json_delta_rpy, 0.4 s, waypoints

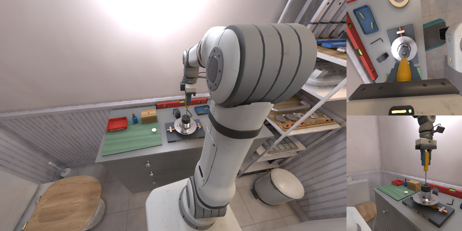R 473 -93 264, 0 0 -100, -97 24 0, 27. Base. Camera 2 127 664, 68 -20 -70, -28 -96 0

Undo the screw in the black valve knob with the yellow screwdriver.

{"arm": {"position": {"x": -0.1, "y": -0.2, "z": -5.6}, "rotation": {"roll": 0.0, "pitch": 0.0, "yaw": 5.7}, "grip": 0.00}, "base": {"forward": 0.5, "left": 0.0, "turn_left": 0.0}}
